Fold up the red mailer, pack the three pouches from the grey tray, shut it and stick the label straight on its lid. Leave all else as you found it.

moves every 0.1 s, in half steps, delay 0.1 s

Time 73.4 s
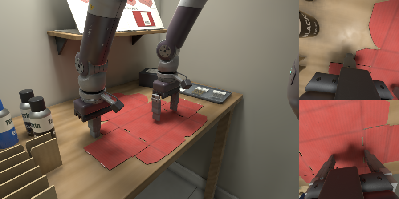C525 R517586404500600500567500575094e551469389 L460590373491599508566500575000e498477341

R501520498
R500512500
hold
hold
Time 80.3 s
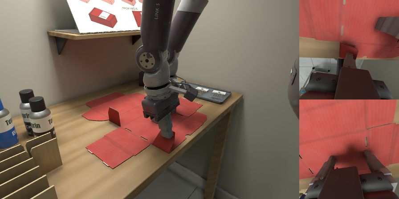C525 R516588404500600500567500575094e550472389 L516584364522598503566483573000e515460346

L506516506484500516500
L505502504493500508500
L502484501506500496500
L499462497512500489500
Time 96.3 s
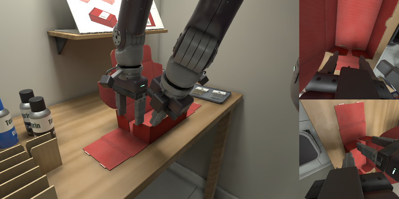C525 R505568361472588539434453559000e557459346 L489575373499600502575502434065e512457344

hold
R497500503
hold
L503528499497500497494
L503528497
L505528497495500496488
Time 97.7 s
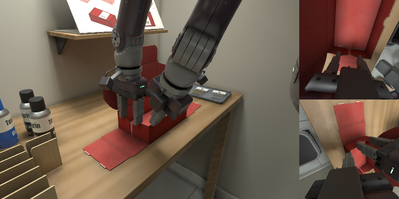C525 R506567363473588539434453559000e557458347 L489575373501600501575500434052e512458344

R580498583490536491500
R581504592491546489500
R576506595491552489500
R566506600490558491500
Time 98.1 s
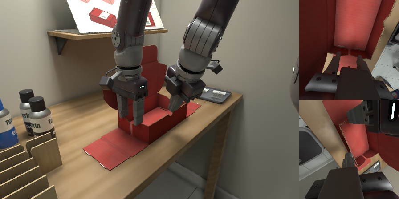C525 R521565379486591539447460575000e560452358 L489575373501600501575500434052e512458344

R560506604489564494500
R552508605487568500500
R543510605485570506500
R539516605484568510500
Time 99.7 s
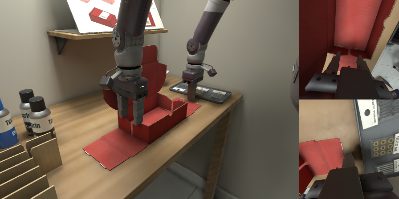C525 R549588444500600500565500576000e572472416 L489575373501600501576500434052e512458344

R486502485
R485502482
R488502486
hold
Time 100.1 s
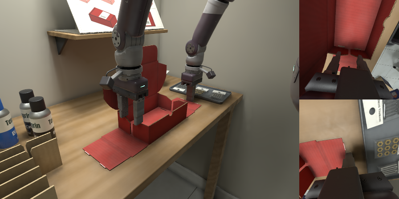C525 R547589442500600501565499576000e570472415 L489575373501600501575500434052e512458344

hold
L502522494
hold
hold
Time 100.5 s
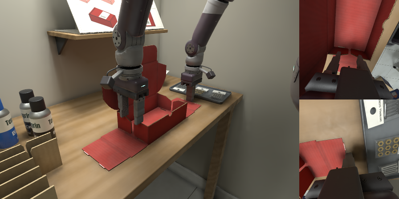C525 R547589442501600501565499576000e570472415 L489575373501600501575500434052e512458344

R492496493
R494490494
R494476494
R492462491
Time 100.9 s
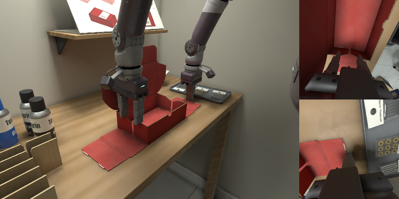C525 R547588442501600501565499576000e570471415 L489575373501600501575500434052e512458344

R487448487
R487448487
R499480502
R513520517
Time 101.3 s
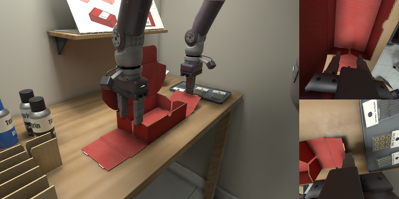C525 R546578440500600501565499576000e571463413 L489575373501600501575500434052e512458344

R515542518
R508546509
R500536500
R494520492
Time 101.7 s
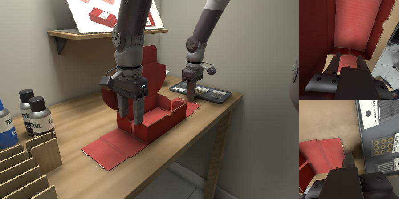C525 R548587443500600500565500576000e571469415 L489575373501600501575500434052e512458344

R491508489
R491502489
R492500493
hold
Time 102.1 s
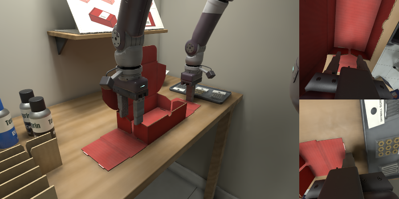C525 R547588442500600500565500576000e570472415 L489575373501600501575500434052e512458344

hold
hold
R496502499
R496504499
R495504496
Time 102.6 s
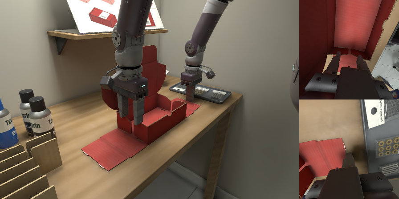C525 R547589442500600500565499576000e570472415 L489575373501600501575500434052e512458344

R492502493
R492496493
R492492493
R492484493
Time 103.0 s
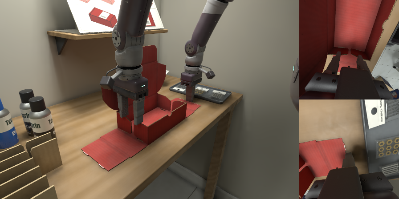C525 R547589442501600501565499576000e570472415 L489575373501600501575500434052e512458344

R492476491
R490470491
R491464489
R489462488
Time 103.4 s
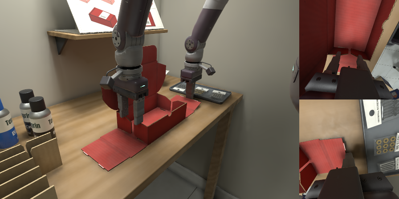C525 R546584441501600501565499576000e570468414 L489575373501600501575500434052e512458344

R489462488
R490476491
R494490494
hold
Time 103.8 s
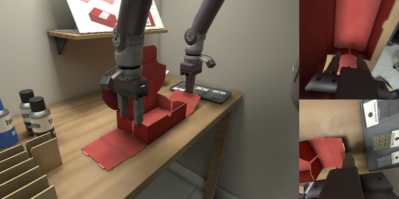C525 R545577439500600501565499576000e570462412 L489575373501600501575500434052e512458344

hold
R494490494
R490478491
R486466485
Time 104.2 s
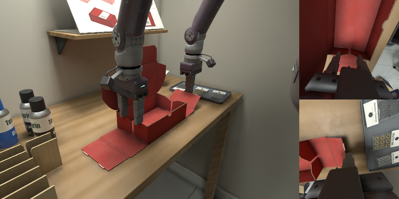C525 R545576439500600500565500576000e570461411 L489575373501600501575500434052e512458344

R483460482
R477456475
R477460475
R498486499
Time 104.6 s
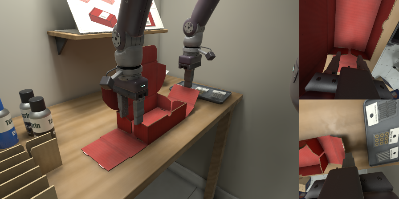C525 R542569436500600500565500576000e570455408 L489575373501600501575500434052e512458344

R524520529
R535552541
R532568536
R520568521
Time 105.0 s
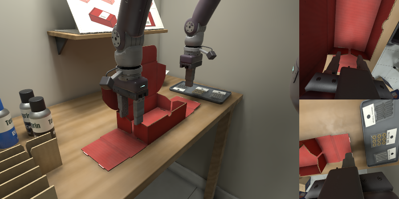C525 R545572440500600500565500576000e572458411 L489575373501600501575500434052e512458344

R508558509
R502534501
R500512500
R498500499
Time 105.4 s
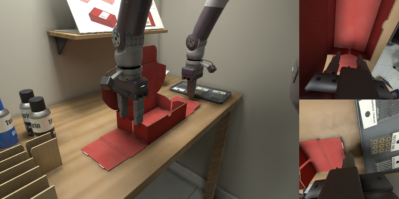C525 R548584443500600500565500576000e571468415 L489575373501600501575500434052e512458344

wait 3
R499498497
hold
R499498497
hold
hold
R499514497
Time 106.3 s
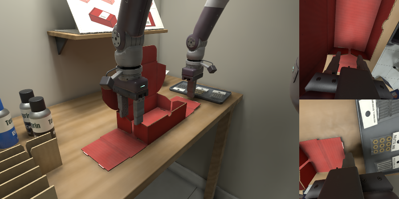C525 R548584442500600500565500576000e571468415 L489575373501600501575500434052e512458344

R499528497
R497526497
R494514494
R492504491
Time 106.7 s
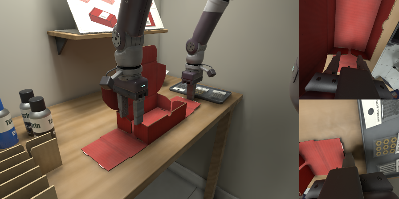C525 R547588442500600500565500576000e570472415 L489575373501600501575500434052e512458344

R492498491
R494492494
R494484494
R490472491497500501500
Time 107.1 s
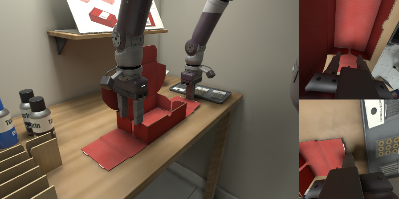C525 R547588441500600500565500576000e570471415 L489575373501600501575500434052e512458344

R489460488497500503500
R484452484494500506500
R480446479491500510500
R474440470488500511500
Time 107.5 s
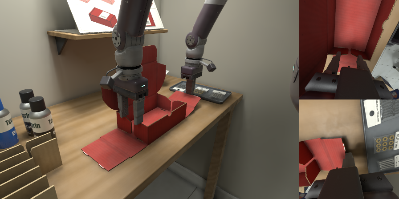C525 R545580440498600498565503576000e571465413 L489575373501600501575500434052e512458344

R466438463489500509500
R458444455489500507500
R454450447491500508500
R448460441
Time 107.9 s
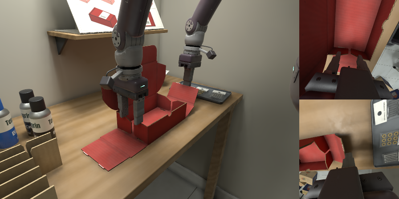C525 R539568433492599491564512576000e572455409 L489575373501600501575500434052e512458344

R447470438497500501522
R450480441
R454490447498500499529
R461502453
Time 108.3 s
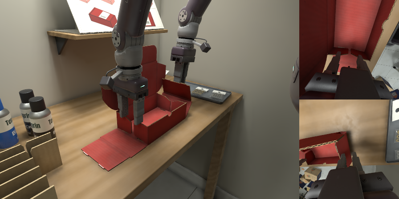C525 R529561421490599489564515575022e568450401 L489575373501600501575500434052e512458344

R466514462499500502518
R477530474497500503500
R487538487497500503503
R496528494
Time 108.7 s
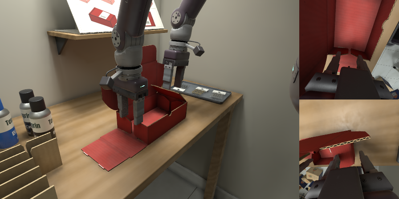C525 R522564413489599488564516575063e563452397 L489575373501600501575500434052e512458344

R499516497497500501504
R499524497494500504500
R495538496491500508493
R496538494491500508500
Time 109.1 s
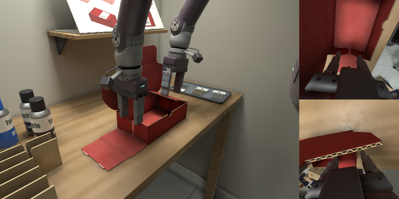C525 R521569412487598485564520574070e562457398 L489575373501600501575500434052e512458344

R496530494491500508490
R494524492491500508500
R494524492491500508493
R497528495500500500500
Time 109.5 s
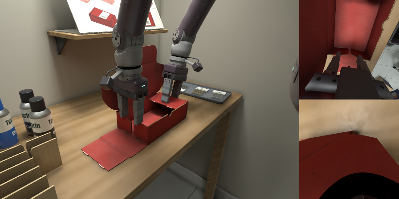C525 R520576411481596478562529573053e562463401 L489575373501600501575500434052e512458344

R502532501509500490493
R506530502525498477500
R506530502536498468495
R506520506538500468500
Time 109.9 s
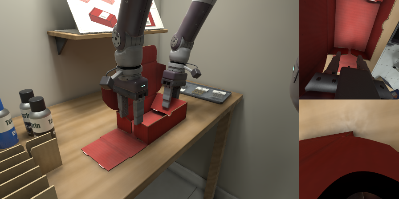C525 R521581411487598485564520575039e559467399 L489575373501600501575500434052e512458344

R507514511532500475485
R508506515520500485500
R510508516509500490490
R510508516509500492490
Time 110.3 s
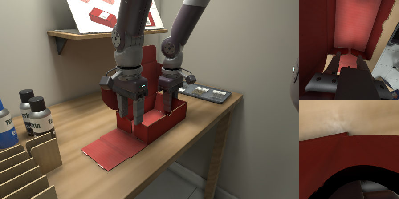C525 R522584412503600503565496576025e554469394 L489575373501600501575500434052e512458344

R498502499500500500490 L497502503500500500500
R495502496497500501490
R499500497503500499492
R501500498505500497493
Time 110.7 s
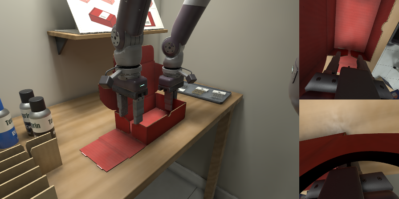C525 R522584413501600501565498576014e554468394 L489575374501600501575500434053e512458344

R501500498503500497493
R501500498503500497497
R501502498
R501504498503500499500
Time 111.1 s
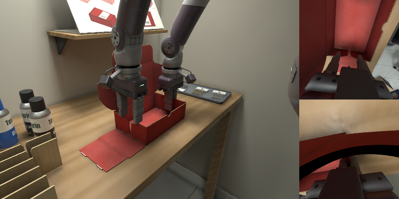C525 R522584413502600502565497576013e554468394 L489575374501600501575500434053e512458344

R501506498503500499509
R501510498
R501512498500500500509
R501514498
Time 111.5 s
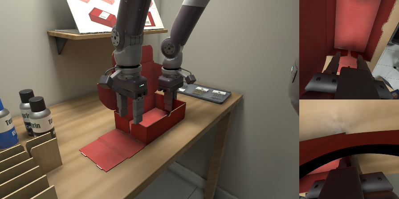C525 R522584413502600503565496576015e554469394 L489575374501600501575500434053e512458344

R503512499
hold
hold
hold
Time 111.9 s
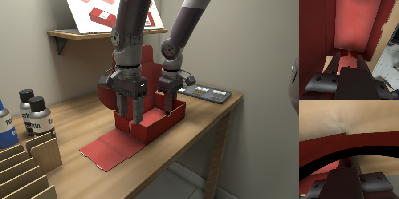C525 R522585413502600503565497576015e554470394 L489575374501600501575500434053e512458344

R501506498501500498515
hold
hold
hold
hold
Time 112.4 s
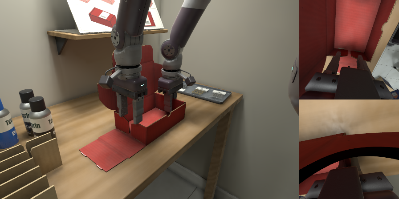C525 R522585413503600503565496576015e553470394 L489575374501600501575500434053e512458344

hold
R500484500
R497456503499500504500
R494432504496500505500
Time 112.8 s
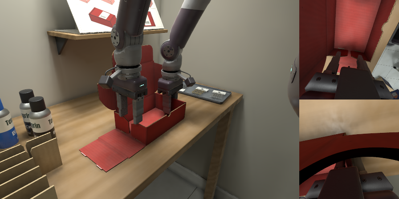C525 R522585413503600503565496576030e553470394 L489575374501600501575500434053e512458344

R496418501
R499428497503500497482
R497458495513500487500
R497486497515500486488
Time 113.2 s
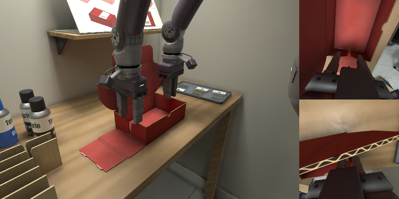C525 R521570413501600502565497576012e557457393 L489575374501600501575500434053e512458344

R498502499
R502514501503500497500
R503522499
R501522498
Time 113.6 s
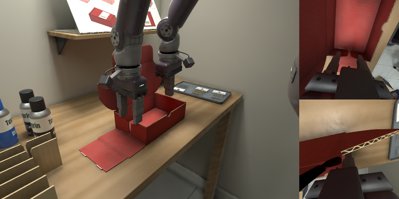C525 R520570413508599509564488576000e555459390 L489575374501600501575500434053e512458344

R501522498
R503522499
R504518501
R504516501
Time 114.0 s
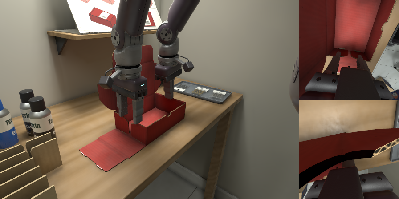C525 R520572413508599510564487575000e554461390 L489575374501600502575500434053e512458344

hold
hold
L503484499500500500517
L500468494500496500510
L481474475500472500500
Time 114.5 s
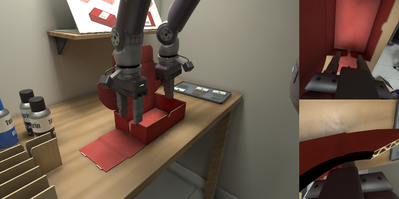C525 R520572413508599510564487576000e554461390 L489574373501600501575500434062e512457344

L461496451498444499468
L449518437498420499500
L447530432498404499474
L447534430498394499500
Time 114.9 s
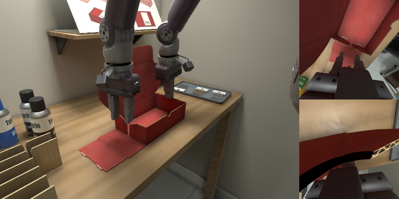C525 R520572413508599510564487576000e554461390 L482572364501600501594500465035e508455338

L449532433497392501490
L449534433497394501500
L450536433497402501500
L456538441499420502500
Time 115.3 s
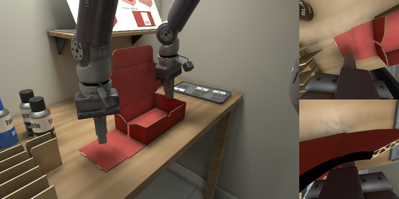C525 R520572413508599510564487575000e554461390 L470581348501600500587499550000e496463328

L468538458499444502500
L484536478497470501500
L494530494
L500524500500500500500
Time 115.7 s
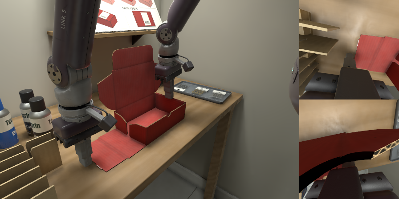C525 R520572413508599510564487575000e554461390 L464588340500600500564500577000e493468325

L503518503
L507508511
L513508517
L515508518
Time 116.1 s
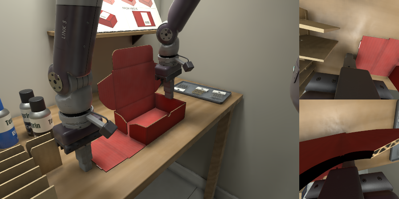C525 R520572413508599510564487575000e554461390 L464591340500600500564500577000e492471325

L514508515
hold
hold
hold
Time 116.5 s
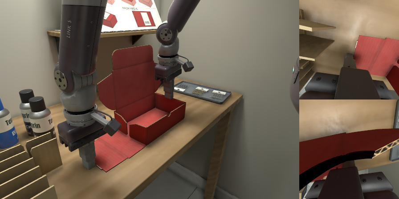C525 R520572413508599510564487575000e554461390 L465591342500600499564501577000e493471327

L506504506
L506502506
L503502509
L501504511
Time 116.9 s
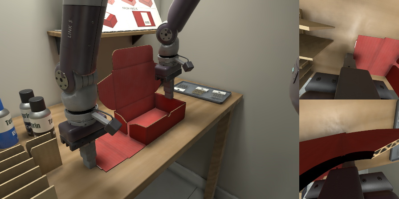C525 R520572413508599510564487575000e554461390 L466591342500600500564500577000e493471327

L503504511
L504506512
hold
L505506510
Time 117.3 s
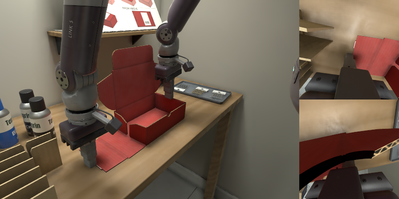C525 R520572413508599510564487575000e554461390 L466591343500600499564500577000e493471327

hold
hold
L505502510
L505498510
L507490511
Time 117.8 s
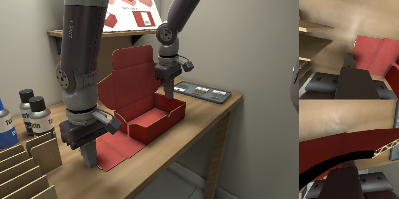C525 R520572413508599510564487575000e554461390 L466591343500600499564501577000e493471328

L508478509
L510468509
L510464509
L511460512
